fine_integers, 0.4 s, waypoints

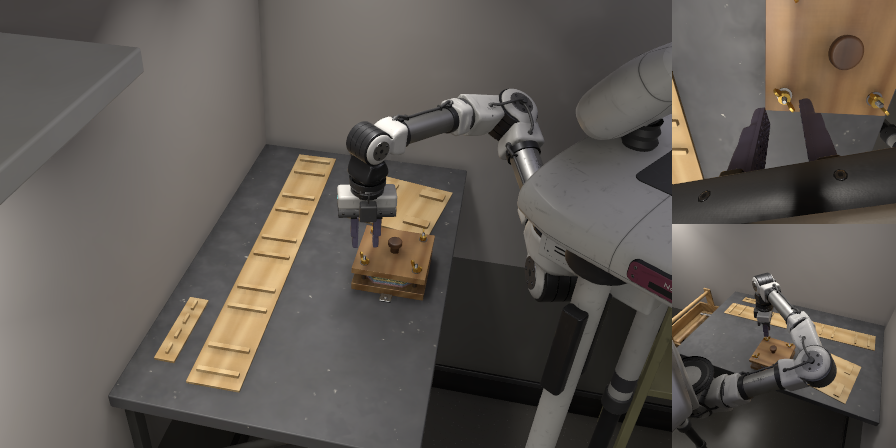R 571 172 115, 0 -1 -100, -63 -78 0, 30. Base. Camera -222 960 987, 60 -53 -60, -66 -75 1
57142,17204,11502,29559,-10460,60,2958,0,0,0

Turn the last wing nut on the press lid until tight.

60655,12280,17878,29581,-10417,69,5958,0,0,0
